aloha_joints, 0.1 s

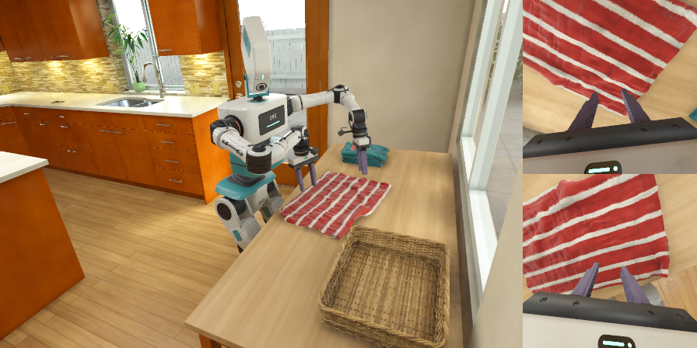R joints 85 26 -89 124 79 -86 124, 342 -31 882, 10 11 -99, -45 -88 -14, 52. L joints 99 49 -105 104 -92 74 -90, 497 224 891, 16 -5 -99, -56 82 -14, 56. Torso joints 334. Base. Camera 983 -1164 1558, -57 71 -42, 80 59 -8
[1.735, 0.864, -1.825, 1.821, -1.605, 1.283, -1.570, 0.44, 1.479, 0.458, -1.557, 2.159, 1.377, -1.496, 2.173, 0.41, 0.334, 0.000, 0.000, 0.000]

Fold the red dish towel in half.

[1.706, 0.732, -1.815, 1.701, -1.614, 1.269, -1.688, 0.44, 1.480, 0.364, -1.574, 2.100, 1.372, -1.509, 2.111, 0.41, 0.334, 0.000, 0.000, 0.000]
